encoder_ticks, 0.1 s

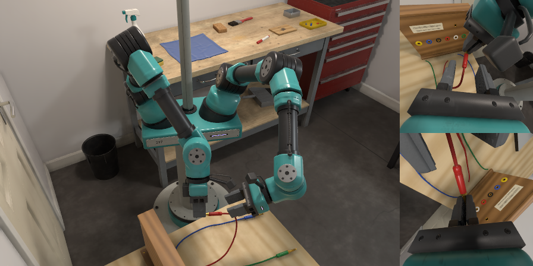R joints -20 42 107 -76 30 0, 708 -56 161, 48 -5 -88, 87 -12 48, 5. L joints -5 52 68 52 69 64, 719 41 188, -5 -92 -39, -99 8 -6, 42. Camera 1307 -134 980, -76 11 -64, 16 99 -2
1826,2532,3265,1182,2394,2049,5,1995,2645,2826,2635,2832,2780,42

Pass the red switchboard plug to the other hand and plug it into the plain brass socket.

1831,2527,3271,1173,2373,2005,0,1994,2647,2831,2653,2821,2788,42
